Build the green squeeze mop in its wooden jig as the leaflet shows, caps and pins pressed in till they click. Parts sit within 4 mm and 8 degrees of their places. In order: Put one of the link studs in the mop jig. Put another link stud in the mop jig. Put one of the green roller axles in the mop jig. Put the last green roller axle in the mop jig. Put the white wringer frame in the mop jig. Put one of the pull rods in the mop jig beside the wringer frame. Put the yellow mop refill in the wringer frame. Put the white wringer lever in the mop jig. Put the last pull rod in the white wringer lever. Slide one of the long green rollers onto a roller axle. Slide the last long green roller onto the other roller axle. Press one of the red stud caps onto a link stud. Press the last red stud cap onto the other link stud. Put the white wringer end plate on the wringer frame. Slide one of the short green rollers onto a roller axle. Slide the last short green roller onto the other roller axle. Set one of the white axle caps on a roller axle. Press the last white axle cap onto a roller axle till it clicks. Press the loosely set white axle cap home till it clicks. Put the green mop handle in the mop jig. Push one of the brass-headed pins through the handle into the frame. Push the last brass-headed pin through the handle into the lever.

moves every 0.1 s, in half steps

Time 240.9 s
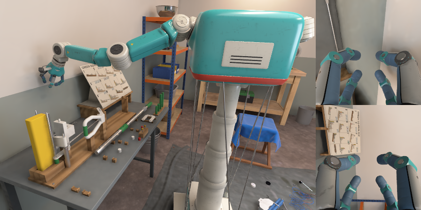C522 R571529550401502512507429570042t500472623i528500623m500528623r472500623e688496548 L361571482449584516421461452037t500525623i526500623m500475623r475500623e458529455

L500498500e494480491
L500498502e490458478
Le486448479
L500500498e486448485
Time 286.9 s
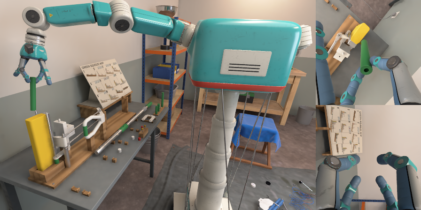C522 R571534550401502512507429570042t500472623i528500623m500528623r472500623e692510547 L387546410487596474464471411012t500512623i587500616m500487623r411500615e462489445

hold
hold
Re503510494 Le498482502
R499502496e503516492 Le497482504
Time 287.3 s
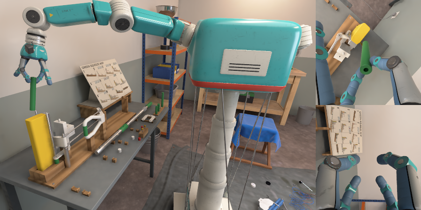C522 R571534550401502512507429570042t500472623i528500623m500528623r472500623e692509547 L387546410487596474464471411012t500512623i587500616m500487623r411500615e462488445

R499510496e505524493 L495498495e463572556
R499518496e505534495 Le500502502
R497522495e505538497 Le502510502
R499528496e503542496 L495496495e501516504
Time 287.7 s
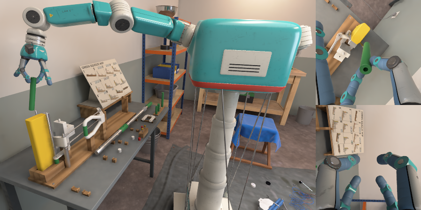C522 R571539550401502512507429570042t500472623i528500623m500528623r472500623e692514546 L387546410487596475464472411012t500512623i587500616m500487623r411500615e462489445

R499530496e505544497 Le499516504
R499532496e505546497 Le499520504
R497534495e503548496 Le465634548
R497532495e503546496 Le465624544
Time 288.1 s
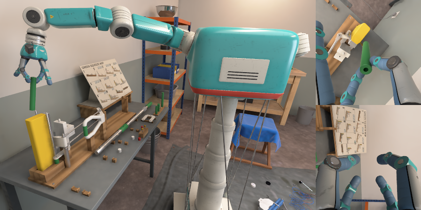C522 R571547550401502512507429570042t500472623i528500623m500528623r472500623e692522546 L387546410487596474464472411012t500512623i587500616m500487623r411500615e462495445

R499520496e504534499 Le466618543
Re504520501 Le466620543
Re504512499 L493500495e495522507
R497508495 L493500495e465644544
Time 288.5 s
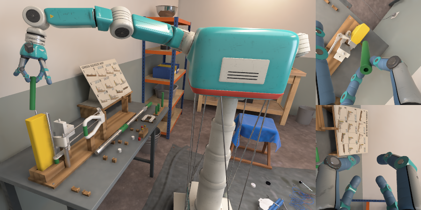C522 R571550550401502512507429570042t500472623i528500623m500528623r472500623e692525546 L387545410488596474464471411012t500512623i587500616m500487623r411500615e462497446

R497514495 Le468626543
Le470614539
Le470616539
Le470616539
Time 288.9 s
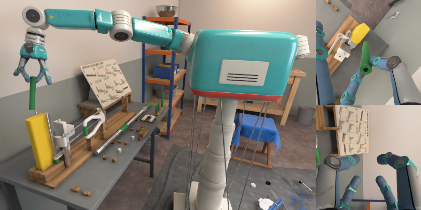C522 R571552550401502512507429570042t500472623i528500623m500528623r472500623e692528545 L387545410488596474464472411012t500512623i587500616m500487623r411500615e461498446

Le470616539
R499496496 Le470616539
Le470616539
Le470616539
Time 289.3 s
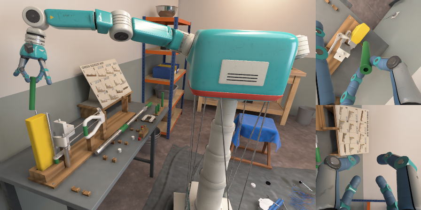C522 R571552550401502512507429570042t500472623i528500623m500528623r472500623e692528545 L387546410488596474464472411012t500512623i587500616m500487623r411500615e461498446

Le470616539
Le470616539
Le470616539
Le470616539
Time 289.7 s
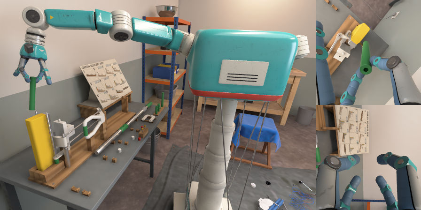C522 R571552550401502512507429570042t500472623i528500623m500528623r472500623e692528545 L387546410488596474464472411012t500512623i587500616m500487623r411500615e461498446

Le470616539
Le470616539
Le470616539
Le470616539
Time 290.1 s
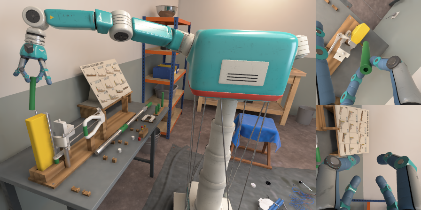C522 R571552550401502512507429570042t500472623i528500623m500528623r472500623e692528545 L387546410488596474464472411012t500512623i587500616m500487623r411500615e461498446

Le470616539
Le470616539
Le470616539
Le470616539
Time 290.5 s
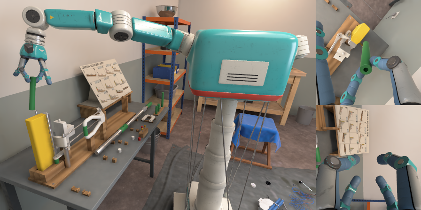C522 R571552550401502512507429570042t500472623i528500623m500528623r472500623e692528545 L387546410488596474464472411012t500512623i587500616m500487623r411500615e461498446

R499496496 Lt500498499m500506497
hold
L495498495
L493494495
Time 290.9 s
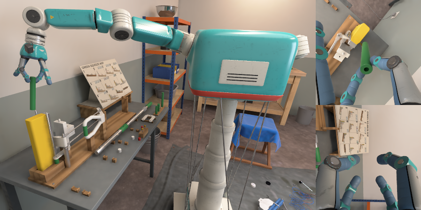C522 R571552550401502512507429570042t500472623i528500623m500528623r472500623e692528545 L387546410487596474464471411012t500513623i587500616m500488623r411500615e462497446

L493488495
L494486497
L495486495
L494492497502500498500
